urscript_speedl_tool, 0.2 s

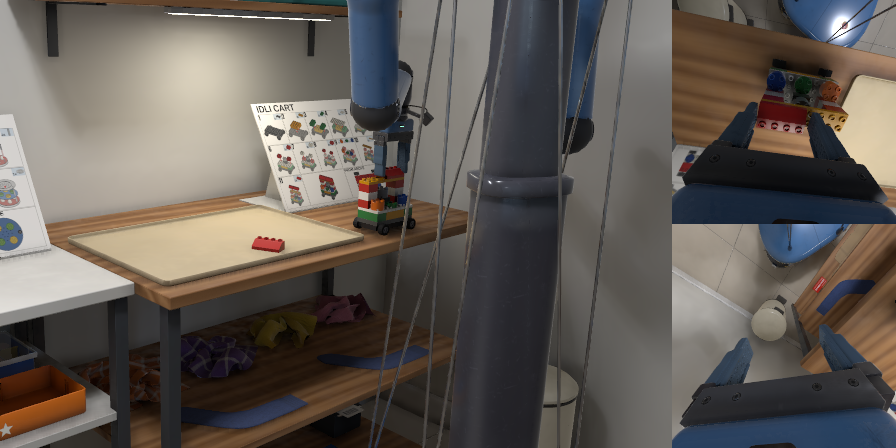R 457 352 1887, 0 100 0, -100 0 -1, 94. L 149 346 1922, 0 100 0, -71 0 -71, 71. Base. Camera 487, 1 25 97, 100 -4 0

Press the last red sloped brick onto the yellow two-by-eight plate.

speedl(in_tool([0.000, 0.000, 0.000, 0.00, 0.00, 0.00]), a=5) # right
rq_move(0) # right
speedl(in_tool([0.001, 0.000, -0.053, 0.00, 0.00, 0.00]), a=5) # left
rq_move(61) # left
set_base([0.000, 0.000, 0.00])
